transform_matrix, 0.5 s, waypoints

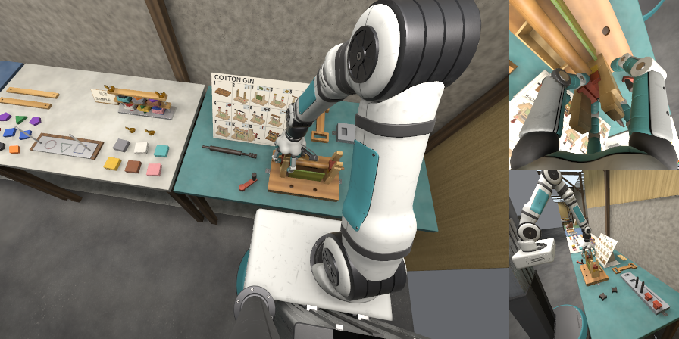R 445 140 950, -2 4 -100, -1 100 4, 40, tips 0 -26 147, 50 -17 147, 16 24 147, -17 23 147, -50 -16 147. Base. Camera 3 198 1723, 43 7 -90, 16 -99 0
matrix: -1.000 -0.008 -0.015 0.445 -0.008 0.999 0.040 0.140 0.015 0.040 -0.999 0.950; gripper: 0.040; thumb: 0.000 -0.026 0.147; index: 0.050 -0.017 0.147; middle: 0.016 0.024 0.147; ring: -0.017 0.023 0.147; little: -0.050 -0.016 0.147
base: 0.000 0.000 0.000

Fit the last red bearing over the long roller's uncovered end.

matrix: -1.000 -0.008 -0.009 0.445 -0.008 0.999 0.050 0.140 0.008 0.050 -0.999 0.949; gripper: 0.046; thumb: 0.000 -0.030 0.145; index: 0.052 -0.018 0.147; middle: 0.020 0.025 0.147; ring: -0.018 0.026 0.147; little: -0.053 -0.017 0.147
